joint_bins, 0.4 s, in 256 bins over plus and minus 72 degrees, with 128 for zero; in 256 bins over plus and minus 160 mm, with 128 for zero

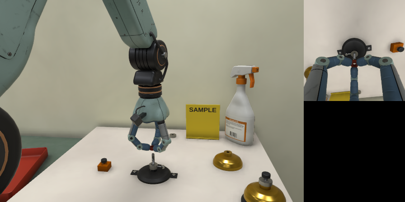R joints -2 15 119 0 35 -68, 392 16 76, 1 0 -100, 33 94 0, 13, tips 0 -15 131, 13 7 131, -12 7 132. Torso joints 221. Base. Camera -105 -309 362, 81 53 -25, 53 -85 -4

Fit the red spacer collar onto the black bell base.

128 130 129 128 125 128 0 128 128 128 128 128 128 128 128 128 128 128 128 128
